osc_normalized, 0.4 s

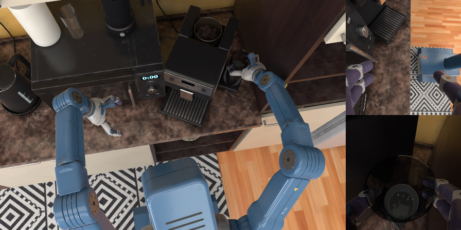R 739 -338 187, 73 19 -65, 30 -95 6, 70, tips 0 -47 145, 12 40 146, -12 39 146. L 557 171 262, -2 -50 -87, -100 2 1, 100, tips 0 59 146, 12 -58 146, -12 -58 147. Camera 169 38 1406, 30 -5 -95, -16 -99 0

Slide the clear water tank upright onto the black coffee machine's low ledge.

[0.002, -0.004, -0.038, 0.000, 0.000, 0.000, 0.13, 0.000, 0.000, 0.000, 0.000, 0.000, 0.000, 0.000, 0.000, 0.000, 0.000, 0.000, 0.000, 0.000, 0.000, 0.000, -0.60, 0.000, 0.000, 0.000, 0.000, 0.000, 0.000, 0.000, 0.000, 0.000]
